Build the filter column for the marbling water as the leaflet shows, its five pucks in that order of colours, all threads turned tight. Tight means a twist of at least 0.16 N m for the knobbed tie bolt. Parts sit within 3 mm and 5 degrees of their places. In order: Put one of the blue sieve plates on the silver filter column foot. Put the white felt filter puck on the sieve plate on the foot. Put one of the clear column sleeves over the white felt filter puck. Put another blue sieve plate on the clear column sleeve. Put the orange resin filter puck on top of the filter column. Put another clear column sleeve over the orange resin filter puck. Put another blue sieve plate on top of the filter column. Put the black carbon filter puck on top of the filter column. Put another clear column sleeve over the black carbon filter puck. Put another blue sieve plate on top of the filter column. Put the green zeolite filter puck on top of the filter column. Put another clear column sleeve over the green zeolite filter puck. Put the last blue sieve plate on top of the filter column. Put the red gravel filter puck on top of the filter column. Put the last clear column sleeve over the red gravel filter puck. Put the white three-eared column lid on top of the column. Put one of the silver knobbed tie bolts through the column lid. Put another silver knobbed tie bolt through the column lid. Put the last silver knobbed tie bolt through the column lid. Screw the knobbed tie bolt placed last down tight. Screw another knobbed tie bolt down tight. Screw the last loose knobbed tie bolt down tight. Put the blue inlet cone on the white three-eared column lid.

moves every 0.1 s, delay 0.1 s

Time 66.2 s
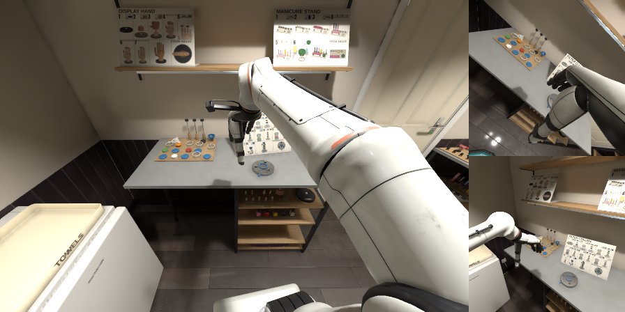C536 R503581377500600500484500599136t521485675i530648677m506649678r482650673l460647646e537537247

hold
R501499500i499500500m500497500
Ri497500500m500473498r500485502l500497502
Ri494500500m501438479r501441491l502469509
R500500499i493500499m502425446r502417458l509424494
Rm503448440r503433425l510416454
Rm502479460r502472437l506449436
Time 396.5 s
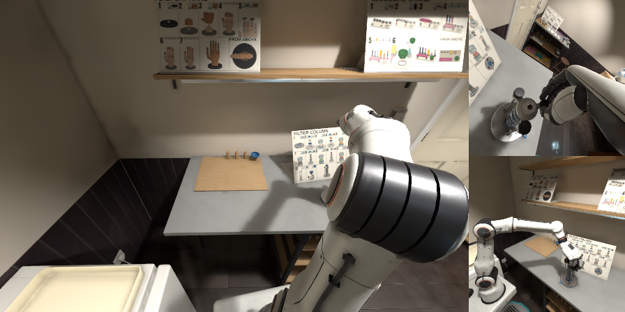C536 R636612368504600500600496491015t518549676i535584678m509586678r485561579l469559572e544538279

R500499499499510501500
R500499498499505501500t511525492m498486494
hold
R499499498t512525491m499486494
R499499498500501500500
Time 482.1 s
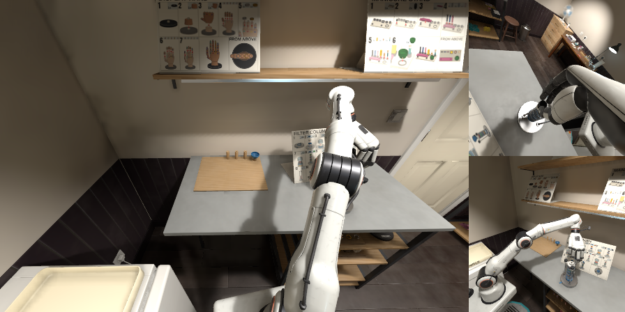C536 R634607388501600500560499420016t521548676i534585678m509586678r486557594l470556584e564567322

R499495497499484501500
R498499498500480500500
R498499499501479500500
R498498499501474500500
R499498499501469500500
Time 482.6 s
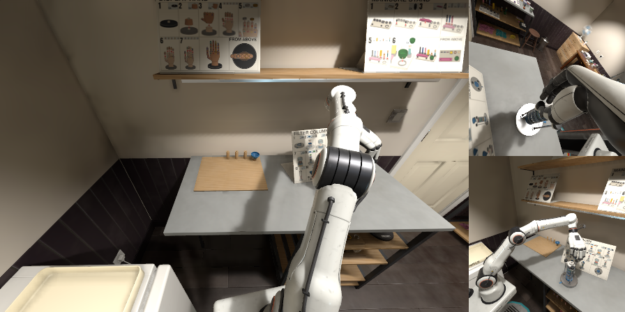C536 R634607388500600498586499448016t521548676i534585678m509586678r486557594l470556584e557554309

R498497498502464499500
R498498497502462499500
R498498497502460500500
R499498498502460500500
R499498498502461499500
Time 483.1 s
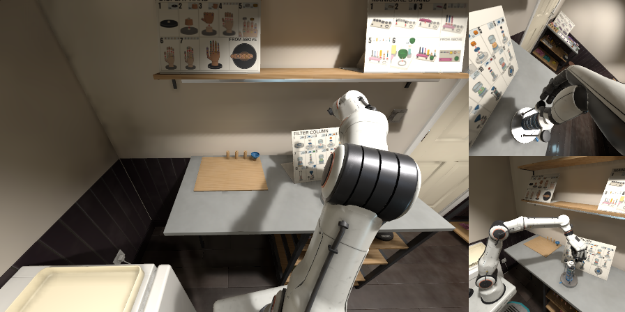C536 R634607388500600498597500525016t521548676i534585678m509586678r486557594l470556584e550542289

R499498497503464499500
R500498497502467500500
R501498498502470500500
R501499499502471500500
R501498498502473501500
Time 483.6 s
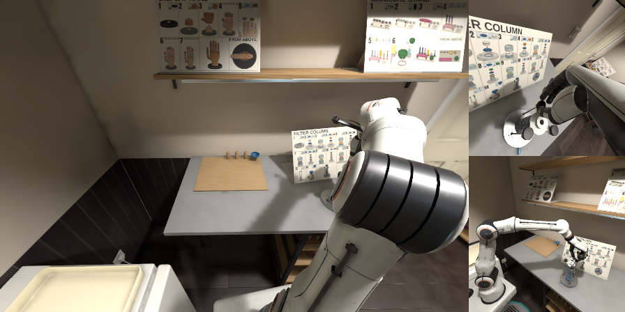C536 R634607387501600499570500571016t521548676i534585678m509586678r486557594l470556584e548539280

R501498498502472501500
R501499499501472501500
R501500499501472501500
R501499499501471501500
R501499499501469501500
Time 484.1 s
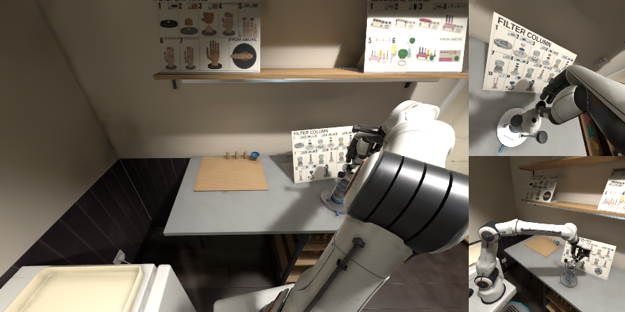C536 R634606387501600500518500598016t521548676i534585678m509586678r486557594l470556584e556541282

R500499499501466501500
R501500499500463501500
R501500500500462502500
R501500500500461502500
R500500500499465502500
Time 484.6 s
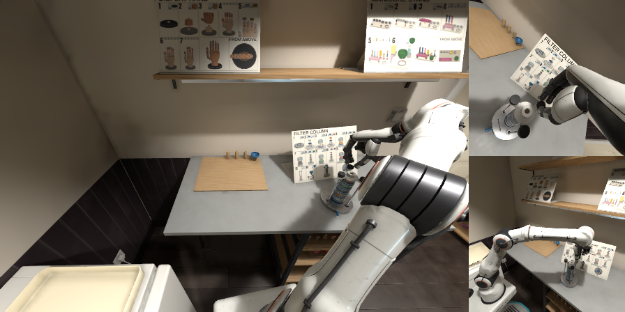C536 R635606387501600502457499590016t521548676i534585678m509586678r486557594l470556584e573552293

R500500500499470502500
R499500500499473502500
R499500500499482502500
R498500500498491501500
hold
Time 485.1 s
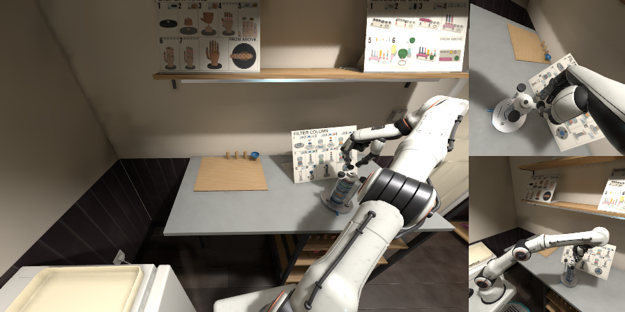C536 R635606387500600501425499566016t521548676i534585678m509586678r486557594l470556584e586568305

R498500498499499501500
hold
hold
R499506499
R499512499500502500500
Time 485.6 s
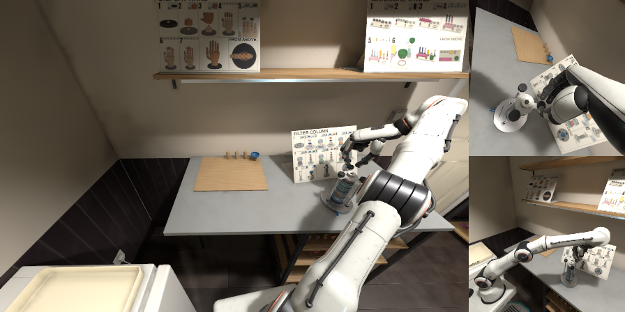C536 R635607387499600500424499565016t521548676i534585678m509586678r486557594l470556584e587569305

R499509499500511500500
R499501499500521499500
R499500498501526499500
R499499498502531499500i500499499m500498499
R499499498501536499500t501502500
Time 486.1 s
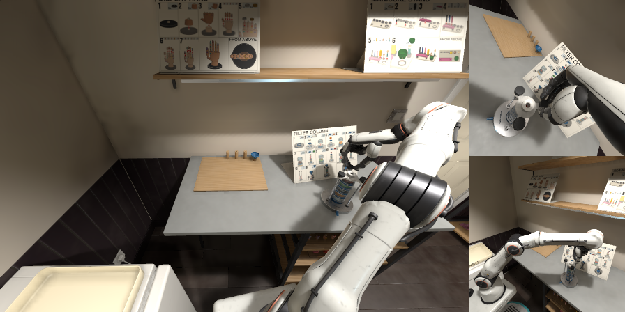C536 R634610387498600500454499589019t521546677i534586678m509587678r486557594l470556584e575554295

R498498498501538498500t501503500m501497499
R498498498502538498500t501502500m501498499
R498498498502537498500t501505499i499498500m500497499r500500499
R498498498501534498500t501508498i499496499m499495498r500500496l500500496
R498498499501532498500l501501496
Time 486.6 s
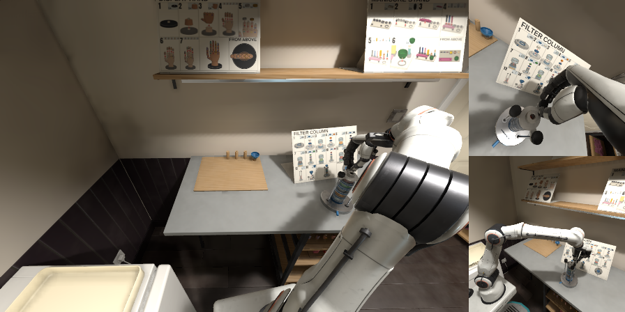C536 R634610387498600500527500596018t521547677i534586678m509587678r486557591l470556582e557542283

R498498499501529498500t501506498i499497499m500496498r500500496l501501496
R498498499500527498500t501504498r500500496l501501497
R498498499500527498500t501504499r500500496l500501497
R498498499500527498500t501506499i500496499m499494498r500501496l500501497
R498498500500526499500t501510497i499494498m499493497r499501496l500501497
